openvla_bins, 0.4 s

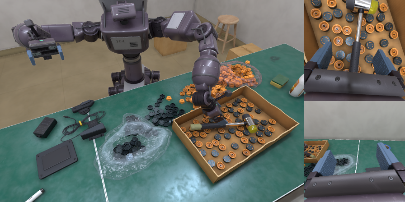R -418 -176 685, 51 67 -54, -85 31 -42, 94. L 348 69 877, 70 46 55, 4 74 -67, 94. Camera 816, -3 -68 -73

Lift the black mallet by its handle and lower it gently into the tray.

128 128 128 128 128 128 255 112 78 120 128 128 128 255
